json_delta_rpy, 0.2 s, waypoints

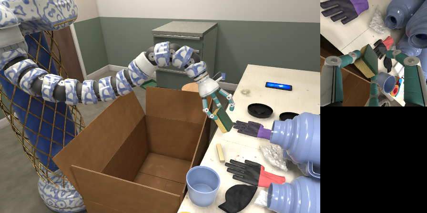R 998 67 200, 60 -7 -80, 29 -91 30, 67, tips 0 -42 147, 35 20 147, -36 22 147. Camera 1111 -683 680, -40 75 -52, 90 44 -6

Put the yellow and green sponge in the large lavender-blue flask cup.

{"arm": {"position": {"x": 7.3, "y": -67.8, "z": 8.8}, "rotation": {"roll": 0.7, "pitch": 4.7, "yaw": -1.0}, "grip": 0.46, "thumb": {"thumb_x": 0.0, "thumb_y": 0.4, "thumb_z": -0.2}, "index": {"index_x": -0.2, "index_y": -0.2, "index_z": 0.0}, "middle": {"middle_x": 0.6, "middle_y": -0.9, "middle_z": -0.2}}}
